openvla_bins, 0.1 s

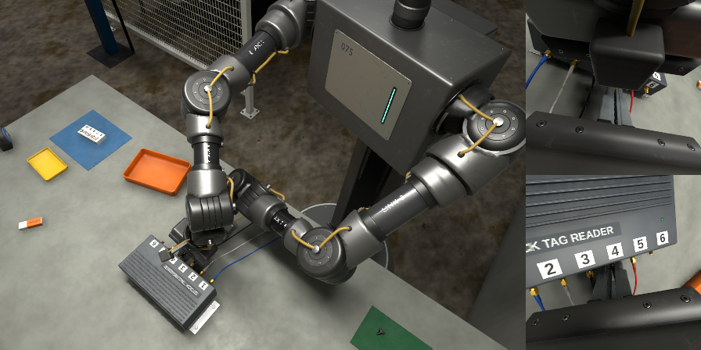R -203 206 946, -40 48 78, -73 -68 5, 8. L -185 188 959, -64 77 4, -75 -64 14, 2. Base. Camera 1786, 0 -59 -81

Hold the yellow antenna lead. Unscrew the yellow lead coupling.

127 127 128 117 141 121 52 127 127 129 128 128 128 1 128 128 128
